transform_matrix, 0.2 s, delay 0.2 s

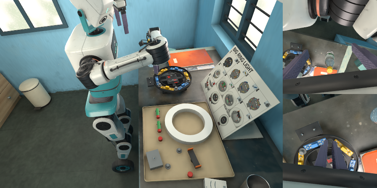R 366 59 97, 0 0 -100, 46 89 0, 13. L 184 223 342, 0 0 -100, -35 94 0, 128. Base. Camera 294 -822 789, -4 70 -71, 99 -6 -11
right matrix: -0.888 0.459 -0.003 0.366 0.459 0.888 -0.001 0.059 0.002 -0.002 -1.000 0.097; gripper: 0.013
left matrix: -0.935 -0.355 0.001 0.184 -0.355 0.935 0.000 0.223 -0.001 0.000 -1.000 0.342; gripper: 0.128
base: 0.000 0.000 0.000

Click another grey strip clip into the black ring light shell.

right matrix: -0.888 0.459 -0.002 0.367 0.459 0.888 -0.002 0.060 0.001 -0.003 -1.000 0.078; gripper: 0.000
left matrix: -0.935 -0.355 0.001 0.184 -0.355 0.935 0.001 0.223 -0.001 0.000 -1.000 0.342
